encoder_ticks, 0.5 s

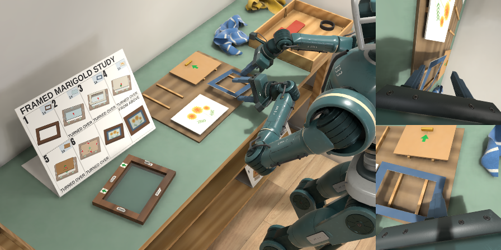R joints 28 50 -38 106 -135 63 19, 525 -251 826, 55 20 -81, 34 -94 0, 0. L joints 38 0 -78 96 -27 -85 -15, 478 -97 863, 91 -7 -40, 40 -4 91, 64. Torso joints 371. Base. Camera -117 1327 2073, 36 -64 -67, -85 -52 4
2369,2616,1618,3259,513,2764,2263,0,2475,2053,1163,3135,1743,1084,1874,64,371,0,0,2048

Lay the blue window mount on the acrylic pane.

2369,2614,1615,3254,513,2765,2261,0,2485,2048,1173,3087,1752,1127,1884,64,371,0,0,2048
